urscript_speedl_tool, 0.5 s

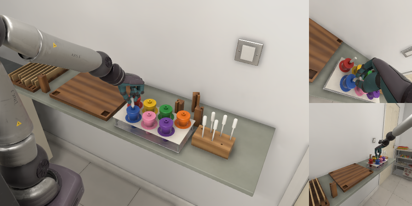R -88 617 784, 8 100 -2, 65 -4 76, 5, tips 15 36 125, 24 54 125, 6 57 125, -10 41 62, -22 39 56. Base. Camera 762, 0 63 78, 100 1 0

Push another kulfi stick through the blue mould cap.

speedl(in_tool([0.001, -0.001, 0.002, 0.00, 0.00, 0.00]), a=5)
rq_move(255)
set_thumb([0.000, 0.000, 0.000])
set_index([0.000, 0.000, 0.000])
set_middle([0.000, 0.000, 0.000])
set_ring([0.000, 0.000, 0.000])
set_little([0.000, 0.000, 0.000])
set_base([0.000, 0.000, 0.000])
